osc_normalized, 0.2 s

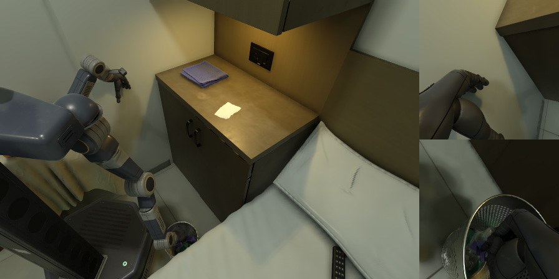R 76 -388 195, -16 6 -99, 93 -33 -17, 0, tips 21 44 80, 17 48 125, 6 43 74, -10 40 66, -22 39 60. L 530 -74 799, 0 0 -100, -100 0 0, 96, tips 15 12 123, 21 -106 124, 4 -106 125, -13 -107 122, -28 -104 102. Camera -321 -631 1417, 69 10 -72, 14 -99 0

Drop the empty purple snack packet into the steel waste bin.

[-0.003, -0.001, -0.002, 0.000, 0.000, 0.000, 1.00, 0.000, 0.000, 0.000, 0.000, 0.000, 0.000, 0.000, 0.000, 0.000, 0.000, 0.000, 0.000, 0.000, 0.000, 0.000, 0.000, 0.000, 0.000, 0.000, 0.000, 0.000, -1.00, 0.000, 0.000, 0.000, 0.000, 0.000, 0.000, 0.000, 0.000, 0.000, 0.000, 0.000, 0.000, 0.000, 0.000, 0.000]
